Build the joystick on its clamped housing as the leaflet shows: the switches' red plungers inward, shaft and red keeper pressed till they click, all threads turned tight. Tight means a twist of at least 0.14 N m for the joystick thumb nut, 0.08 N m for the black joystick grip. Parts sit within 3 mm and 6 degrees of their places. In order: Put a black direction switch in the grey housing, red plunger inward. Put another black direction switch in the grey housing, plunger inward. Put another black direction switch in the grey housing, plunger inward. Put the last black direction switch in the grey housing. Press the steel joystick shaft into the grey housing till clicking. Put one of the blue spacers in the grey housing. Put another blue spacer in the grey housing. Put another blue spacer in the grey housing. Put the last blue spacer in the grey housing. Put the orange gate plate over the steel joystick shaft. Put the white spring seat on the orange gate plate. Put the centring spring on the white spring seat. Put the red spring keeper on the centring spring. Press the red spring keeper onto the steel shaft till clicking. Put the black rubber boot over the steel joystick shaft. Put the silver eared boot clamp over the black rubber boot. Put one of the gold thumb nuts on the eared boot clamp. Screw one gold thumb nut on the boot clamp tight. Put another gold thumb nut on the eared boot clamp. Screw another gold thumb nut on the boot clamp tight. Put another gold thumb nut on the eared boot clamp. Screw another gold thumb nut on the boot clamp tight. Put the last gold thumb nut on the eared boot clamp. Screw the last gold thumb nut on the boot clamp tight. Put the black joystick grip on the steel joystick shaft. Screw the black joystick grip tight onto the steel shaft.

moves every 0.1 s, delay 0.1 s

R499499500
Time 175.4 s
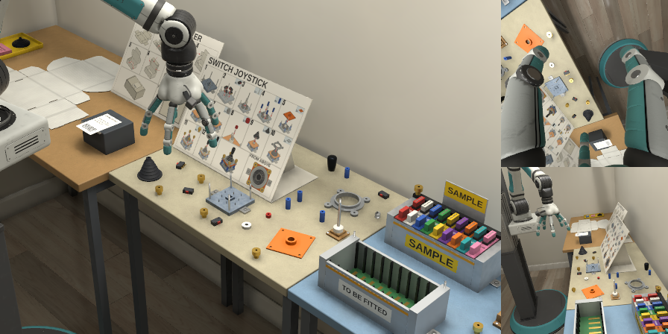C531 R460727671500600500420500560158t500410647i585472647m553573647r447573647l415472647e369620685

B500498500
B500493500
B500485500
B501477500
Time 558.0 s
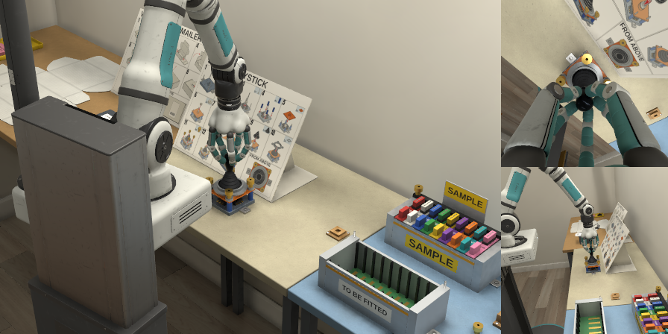C531 R486770715500600500563500422025t500479647i519490647m517512647r493520647l480498647e460627658

Rm500501499r499500499l499499499
Rt500496499i504499499m501504499r497503499l496498499
Rr497503500l496498500
R500499499m501503500r498502500l498499500
Ri501501501m500503501r497500501l499498501
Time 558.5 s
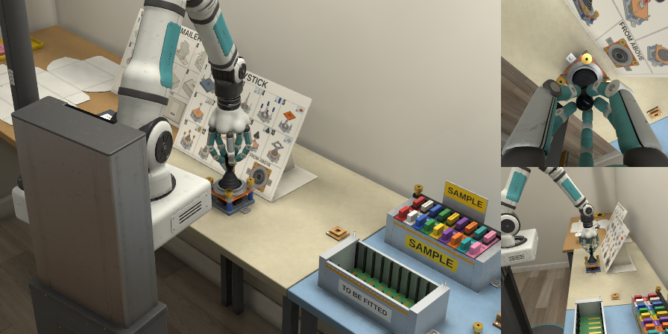C531 R486770715500600500562500422032t500475646i522490645m517516646r491522646l476496646e460627658

Ri501502501m498503501r496499501l500498501
Rl500497501
Rm498502500r497499500
hold
Rm499501500
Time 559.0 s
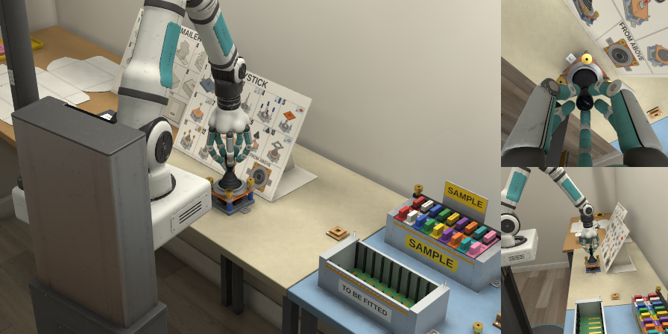C531 R486770715500600500562500422034t500475646i523492646m515520647r486521647l476493647e460627658

hold
hold
R500500499
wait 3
R500491498t500496501i504499500m502504500r498503500l497498500
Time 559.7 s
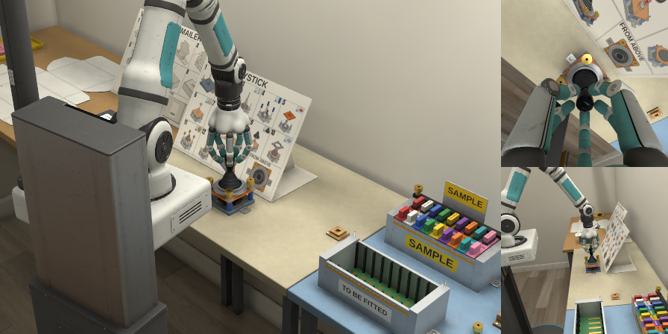C531 R486771716500600500562500422034t500475646i523492646m515520647r486521647l476493647e460627659

R500481498t500493501i507498500m504506500r495506500l493497500
R501468498t500490500i510497500m506509500r494508500l490496500
R501460498t500489500i511497500m507509500r493509500l489496500
R500465499t500489500i512497500m507510500r493509500l489496500
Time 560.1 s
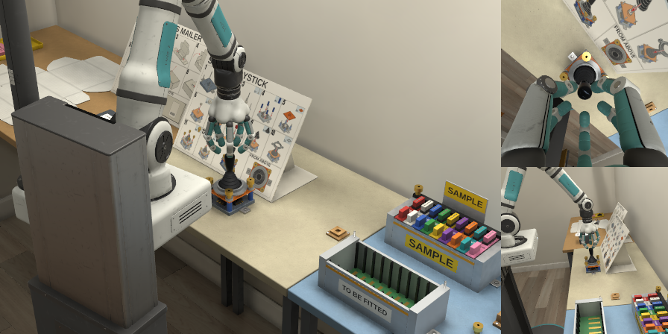C531 R486758715500600500562500422053t500465647i532489646m520528647r480528647l467489647e457623650

R500477499t500490500i510497500m507509500r494509500l490497500
R500488499500500500500
Ri504499500
Rm501501500r499501500
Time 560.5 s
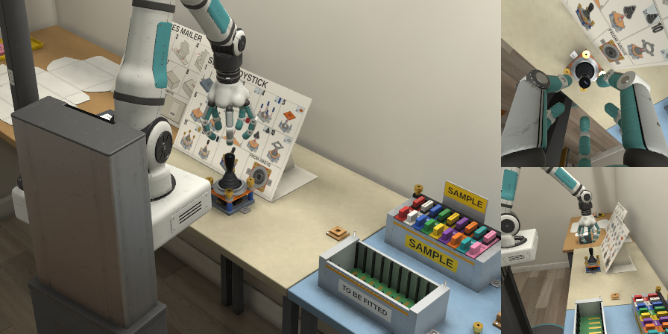C531 R486752715500600500562500422073t500455647i542486646m526536647r474536647l458486647e455621646

hold
hold
hold
hold
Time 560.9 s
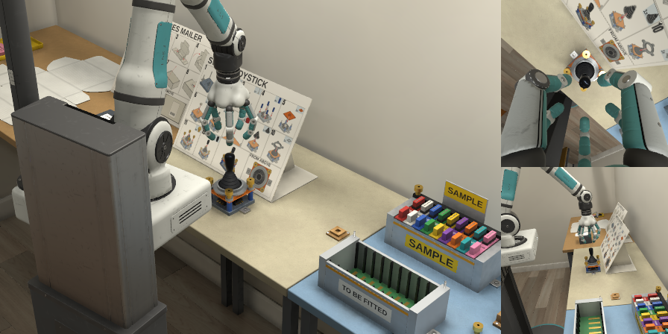C531 R486752715500600500562500422074t500455647i543486646m527536647r474536647l458486647e455621646

hold
hold
hold
hold
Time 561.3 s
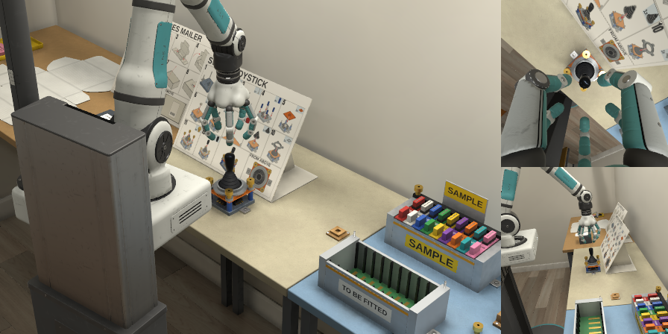C531 R486752715500600500562500422074t500455647i543486646m527536647r474536647l458486647e455621646

done
